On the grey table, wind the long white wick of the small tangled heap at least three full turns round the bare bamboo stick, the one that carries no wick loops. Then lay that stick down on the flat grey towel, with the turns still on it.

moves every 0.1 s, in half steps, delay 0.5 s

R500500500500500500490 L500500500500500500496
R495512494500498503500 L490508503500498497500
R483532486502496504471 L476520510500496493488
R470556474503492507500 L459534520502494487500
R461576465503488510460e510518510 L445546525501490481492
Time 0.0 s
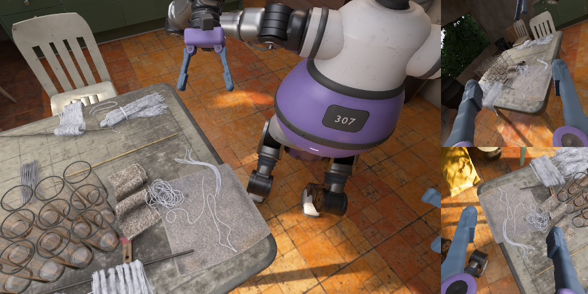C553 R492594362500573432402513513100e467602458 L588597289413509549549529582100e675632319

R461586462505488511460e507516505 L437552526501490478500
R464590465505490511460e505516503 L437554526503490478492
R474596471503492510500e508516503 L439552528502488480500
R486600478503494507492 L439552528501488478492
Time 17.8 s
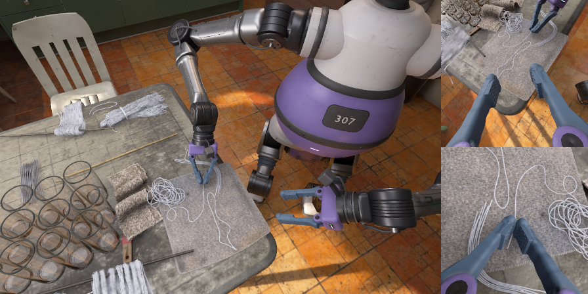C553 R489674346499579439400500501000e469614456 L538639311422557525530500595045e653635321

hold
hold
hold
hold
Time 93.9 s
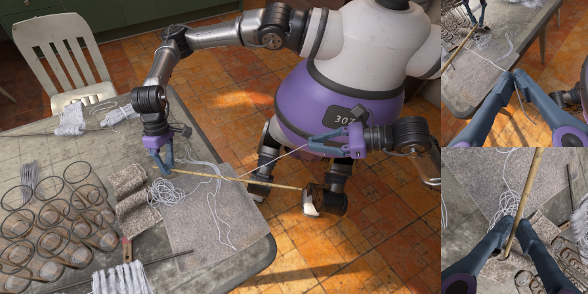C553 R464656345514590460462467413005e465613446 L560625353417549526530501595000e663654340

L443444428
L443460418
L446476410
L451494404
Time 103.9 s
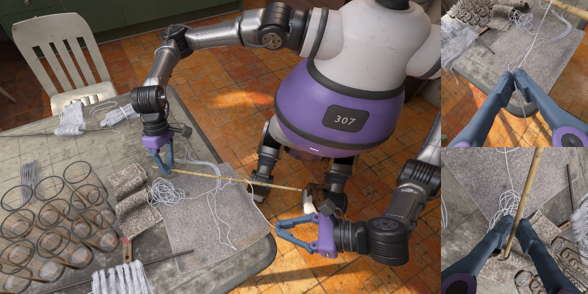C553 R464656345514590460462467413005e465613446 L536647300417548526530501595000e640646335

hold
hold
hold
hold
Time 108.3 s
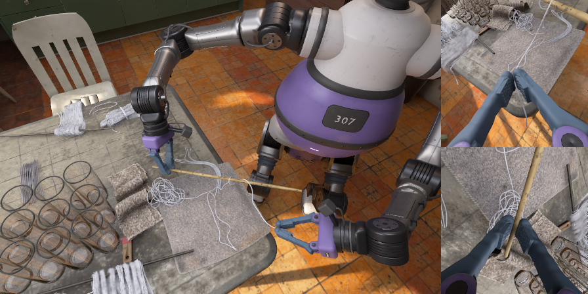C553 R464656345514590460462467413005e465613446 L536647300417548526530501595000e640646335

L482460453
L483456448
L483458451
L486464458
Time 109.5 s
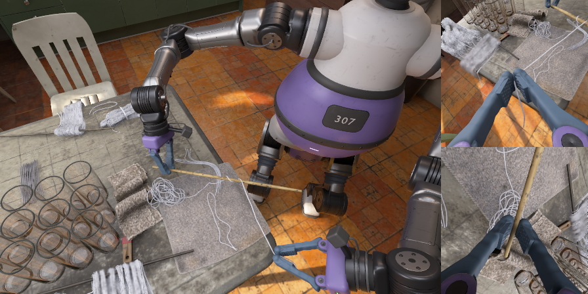C553 R464656345514590460462467413005e465613446 L529631280417548527531500595000e629625322

hold
hold
hold
hold
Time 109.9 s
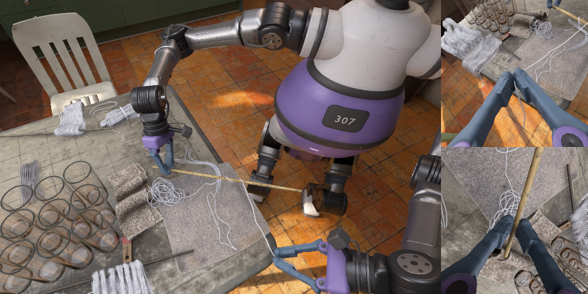C553 R464656345514590460462467413005e465613446 L529630280417548526530501595000e628623322

hold
hold
hold
hold
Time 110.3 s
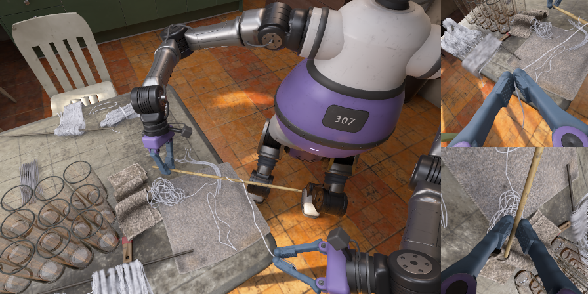C553 R464656345514590460462467413005e465613446 L529630280417548526530501595000e628623322

hold
hold
hold
hold
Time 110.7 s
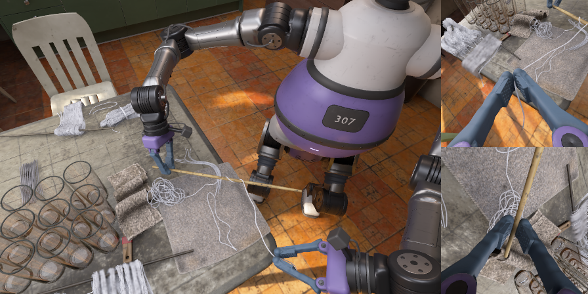C553 R464656345514590460462467413005e465613446 L529630280417548526530501595000e628623322

hold
hold
hold
hold
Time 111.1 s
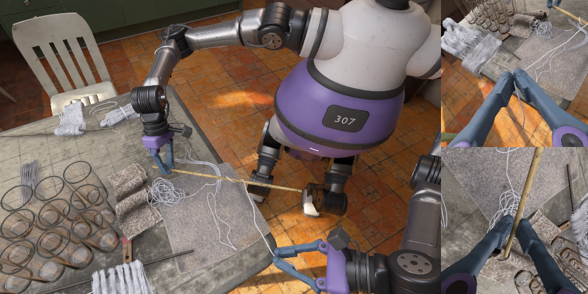C553 R464656345514590460462467413005e465613446 L529630280417548526530501595000e628623322

hold
hold
hold
hold
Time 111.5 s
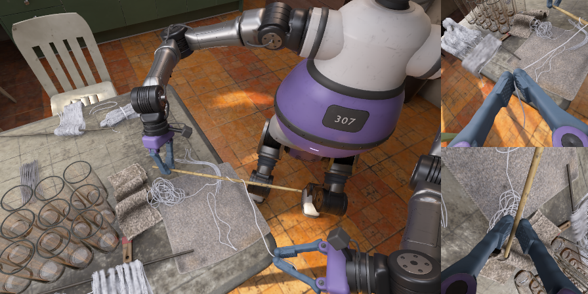C553 R464656345514590460462467413005e465613446 L529630280417548526530501595000e628623322

hold
hold
hold
hold
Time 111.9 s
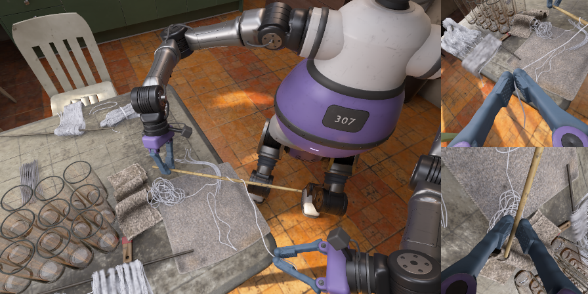C553 R464656345514590460462467413005e465613446 L529630280417548526530501595000e628623322

hold
hold
hold
hold
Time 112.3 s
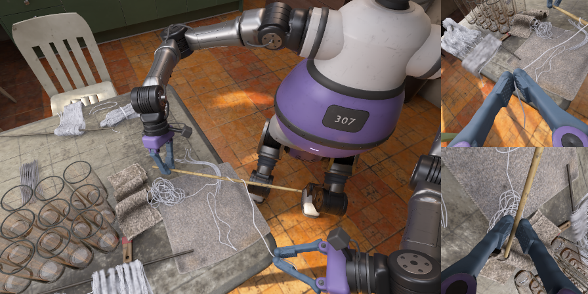C553 R464656345514590460462467413005e465613446 L529630280417548526530501595000e628623322

hold
hold
hold
hold
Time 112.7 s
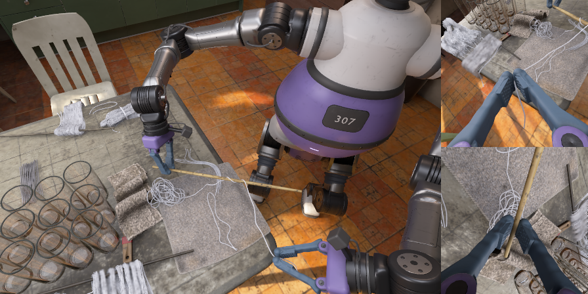C553 R464656345514590460462467413005e465613446 L529630280417548526530501595000e628623322

hold
hold
hold
hold
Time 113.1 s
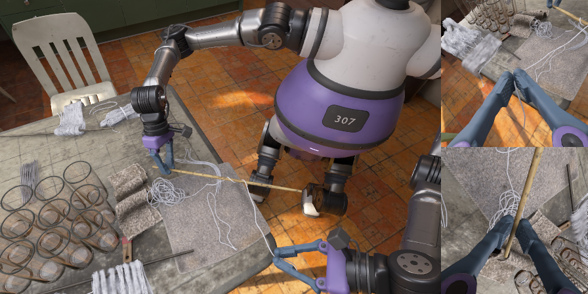C553 R464656345514590460462467413005e465613446 L529630280417548526530501595000e628623322

hold
hold
hold
hold
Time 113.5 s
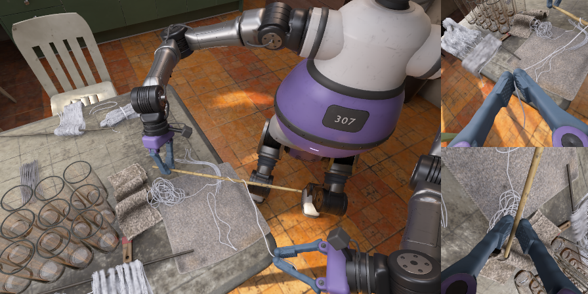C553 R464656345514590460462467413005e465613446 L529630280417548526530501595000e628623322

hold
hold
hold
hold
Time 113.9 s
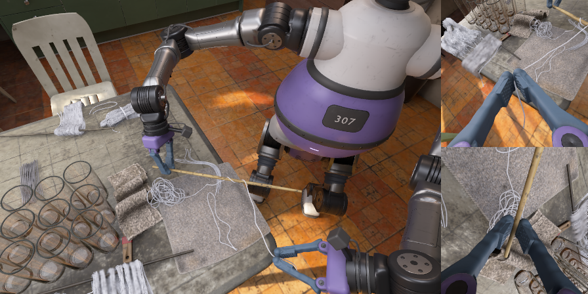C553 R464656345514590460462467413005e465613446 L529630280417548526530501595000e628623322

hold
hold
hold
hold
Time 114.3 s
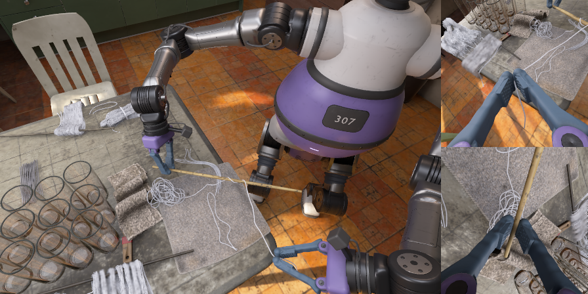C553 R464656345514590460462467413005e465613446 L529630280417548526530501595000e628623322

hold
hold
hold
hold
